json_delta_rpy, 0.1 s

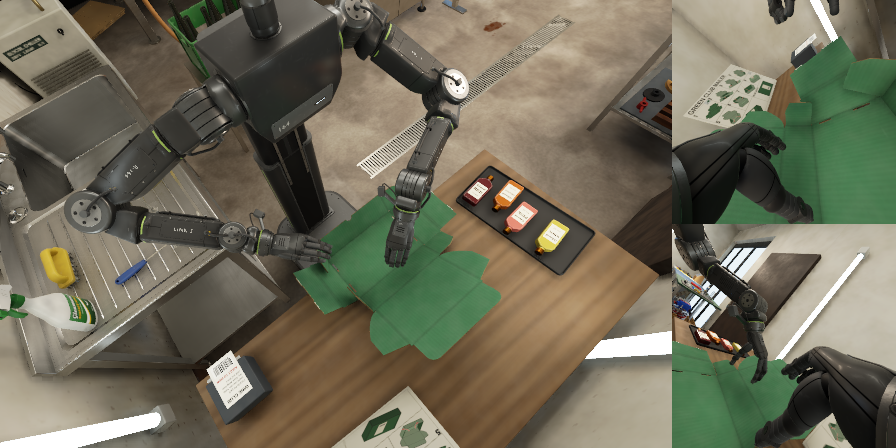R 370 -192 204, 39 43 -81, 64 51 58, 70, tips 12 -2 105, 17 80 107, 4 82 105, -10 83 102, -23 83 88. L 484 -21 117, 8 -2 -100, -46 89 -5, 71, tips 13 2 105, 17 -81 106, 3 -83 105, -10 -83 102, -24 -82 88. Base. Camera 664 -282 945, -38 21 -90, 65 75 -10

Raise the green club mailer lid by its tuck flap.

{"right": {"position": {"x": 2.1, "y": 6.1, "z": -2.2}, "rotation": {"roll": -0.9, "pitch": 1.2, "yaw": -0.9}, "grip": 0.88, "thumb": {"thumb_x": -0.5, "thumb_y": -5.7, "thumb_z": -1.0}, "index": {"index_x": 0.0, "index_y": 0.9, "index_z": -0.6}, "middle": {"middle_x": -1.0, "middle_y": 1.8, "middle_z": 0.0}}, "left": {"position": {"x": 6.2, "y": 0.6, "z": 3.9}, "rotation": {"roll": -0.4, "pitch": -0.5, "yaw": 1.9}, "grip": 0.91}}
